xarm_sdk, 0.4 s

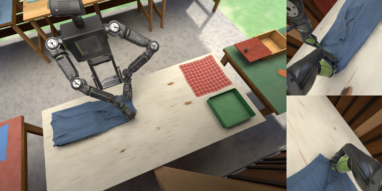R 601 126 18, 0 1 -100, 87 49 0, 0, tips 14 34 125, 22 48 125, 5 50 125, -10 40 65, -21 39 59. L 410 140 16, 1 -1 -100, -90 43 -1, 0, tips 17 -45 121, 26 -56 124, 3 -55 123, -10 -43 56, -22 -41 51. Base. Camera 974 129 1138, -42 12 -90, 35 94 -4
right.set_servo_cartesian([601.4, 126.3, 18.0, 179.8, -0.7, 119.2])
right.set_gripper_position(1)
right.move_thumb(14.2, 33.7, 125.3)
right.move_index(21.8, 48.0, 124.8)
right.move_middle(5.3, 49.7, 124.8)
right.move_ring(-9.5, 40.0, 64.6)
right.move_little(-20.9, 39.3, 58.6)
left.set_servo_cartesian([409.6, 140.4, 16.1, -179.4, -0.1, -115.2])
left.set_gripper_position(0)
left.move_thumb(16.6, -44.6, 121.0)
left.move_index(26.0, -56.5, 124.4)
left.move_middle(2.8, -54.6, 123.2)
left.move_ring(-10.0, -42.7, 55.9)
left.move_little(-21.8, -41.5, 50.7)
base.move(0.0, 0.0, 0.0)

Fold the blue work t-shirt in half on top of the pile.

right.set_servo_cartesian([601.5, 124.7, 14.4, 179.9, -0.6, 119.1])
right.set_gripper_position(0)
right.move_thumb(20.8, 76.2, 102.4)
right.move_index(17.3, 31.0, 116.1)
right.move_middle(4.1, 32.9, 113.5)
right.move_ring(-9.4, 39.8, 58.8)
right.move_little(-20.0, 40.4, 54.4)
left.set_servo_cartesian([407.0, 140.8, 12.0, -180.1, 0.0, -115.3])
left.move_thumb(20.1, -73.5, 105.5)
left.move_index(19.8, -38.7, 117.3)
left.move_middle(5.1, -40.2, 115.9)
left.move_ring(-10.1, -43.0, 55.8)
left.move_little(-21.4, -41.5, 50.6)
base.move(0.0, -0.1, 0.0)
